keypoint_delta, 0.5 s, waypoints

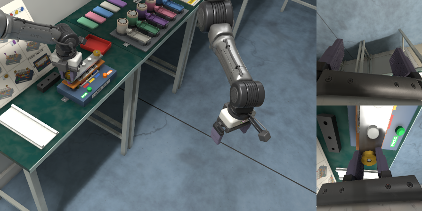R -230 911 918, 0 100 0, 97 0 -23, 27. L 319 810 623, 0 100 0, -88 0 -48, 94. Base. Camera 1022, 9 75 66, 99 -12 0

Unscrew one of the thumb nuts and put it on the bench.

R501500501485500499516500502 L500500500
